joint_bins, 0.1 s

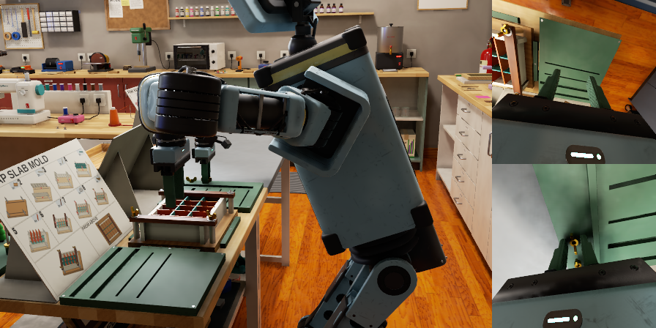R joints 93 67 -89 96 -99 74 -152, 470 -428 16, 0 0 -100, -4 100 0, 24. L joints 139 62 -114 136 -81 82 -109, 347 256 183, -1 0 -100, 0 100 0, 50. Torso joints 445. Base. Camera -27 1306 555, 19 -95 -26, -98 -19 -2

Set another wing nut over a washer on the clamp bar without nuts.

128 128 128 128 128 128 128 1 128 128 128 128 128 128 128 116 128 128 128 128
